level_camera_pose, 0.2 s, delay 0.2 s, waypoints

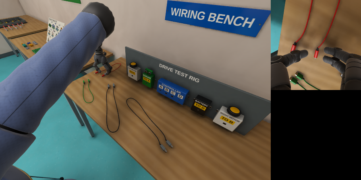R -282 621 903, 0 100 0, 91 0 -41, 45, tips 0 -35 164, 15 33 163, -15 33 163. Base. Camera 648, -1 67 74, 100 1 0
R430655476500600500591500459045t500500500i500500500m500500500 B500500500

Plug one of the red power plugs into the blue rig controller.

R431658476500600500592500462031t500505495i500494495m500494495
